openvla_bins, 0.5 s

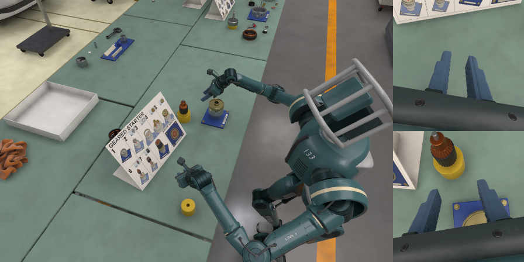R 45 -197 1473, -61 39 69, 24 -74 63, 50. L -61 185 1148, -38 3 93, 83 -43 35, 21. Base. Camera 1171, 0 -66 -75

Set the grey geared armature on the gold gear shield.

66 129 124 129 112 127 163 128 128 128 128 128 128 50 128 128 128
